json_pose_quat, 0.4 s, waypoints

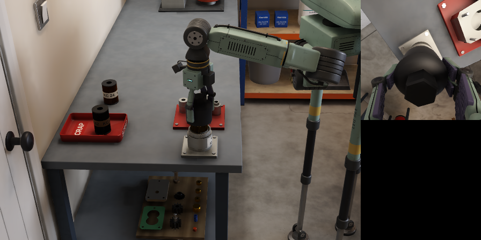R 680 139 136, 0 0 -100, -80 -61 0, 77. Base. Camera 1103 1391 916, -24 -82 -52, -95 30 -4
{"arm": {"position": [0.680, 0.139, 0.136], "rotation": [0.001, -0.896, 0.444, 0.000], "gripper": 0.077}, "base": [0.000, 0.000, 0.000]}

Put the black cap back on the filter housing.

{"arm": {"position": [0.680, 0.139, 0.104], "rotation": [0.001, -0.909, 0.416, 0.000], "gripper": 0.064}}
